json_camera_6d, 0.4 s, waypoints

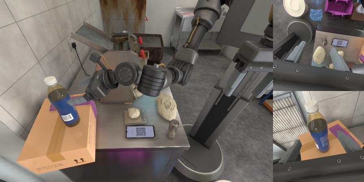R -216 3 462, -91 29 28, 2 -67 75, 96. L 278 1 327, -2 75 66, -100 -5 2, 65. Camera 650, 1 -75 -66
{"right": {"position": [-0.216, 0.003, 0.462], "rotation": [-0.404, -0.687, -0.604, 0.018, -0.667, 0.745], "gripper": 0.096}, "left": {"position": [0.278, 0.001, 0.327], "rotation": [-0.047, 0.662, -0.748, -0.999, -0.045, 0.022], "gripper": 0.065}}

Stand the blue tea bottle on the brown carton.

{"done": true}
